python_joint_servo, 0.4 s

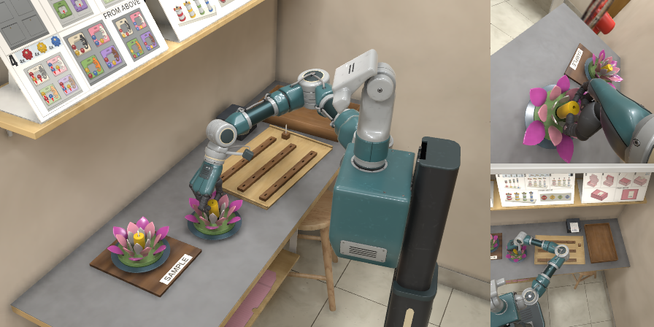R joints 95 57 -105 107 103 -53 -30, 490 -138 70, -4 -14 -99, 27 95 -14, 14, tips 17 26 107, 17 66 108, 6 45 63, -10 42 56, -22 42 51. Torso joints 649. Base. Camera -10 1113 1125, 25 -79 -56, -95 -30 0
arm.servo_j([1.663, 0.987, -1.838, 1.866, 1.803, -0.925, -0.523])
arm.gripper.move(0.014)
arm.move_thumb(0.017, 0.026, 0.107)
arm.move_index(0.017, 0.066, 0.108)
arm.move_middle(0.006, 0.045, 0.063)
arm.move_ring(-0.010, 0.042, 0.056)
arm.move_little(-0.022, 0.042, 0.051)
torso.move(0.649)
base.move(0.000, 0.000, 0.000)

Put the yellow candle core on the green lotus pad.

arm.servo_j([1.653, 0.984, -1.840, 1.858, 1.800, -0.920, -0.524])
arm.gripper.move(0.000)
arm.move_thumb(0.017, 0.031, 0.105)
arm.move_index(0.018, 0.058, 0.105)
arm.move_ring(-0.010, 0.041, 0.057)
arm.move_little(-0.021, 0.042, 0.051)
